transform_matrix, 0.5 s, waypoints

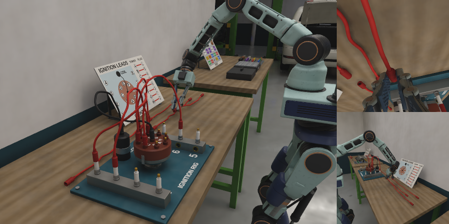R 562 39 899, -1 67 -75, -100 -3 -1, 14. Base. Camera 93 1140 1328, 39 -85 -36, -91 -42 0
matrix: 0.032 -0.999 -0.011 0.562 -0.745 -0.031 0.667 0.039 -0.667 -0.013 -0.745 0.899; gripper: 0.014
base: 0.000 0.000 0.000

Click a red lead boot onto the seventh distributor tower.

matrix: 0.386 -0.915 -0.116 0.455 -0.868 -0.402 0.290 0.138 -0.312 -0.011 -0.950 0.998; gripper: 0.000
